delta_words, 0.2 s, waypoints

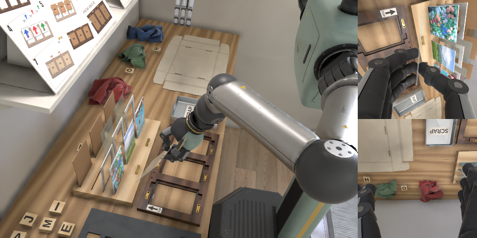R 67 556 1195, 0 100 0, -15 0 -99, 126, tips 0 -75 145, 23 74 147, 0 74 147, -23 74 147. L 29 715 634, -38 90 21, -79 -44 43, 0, tips 0 9 144, 23 -6 146, 0 -6 146, -23 -6 146. Base. Camera 963, 5 68 73, 100 -8 0

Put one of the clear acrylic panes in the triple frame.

R tipaway 0 L right 50 down 65 near 15 cw 4t500489495i500506497m500506497r500506497 B500501500
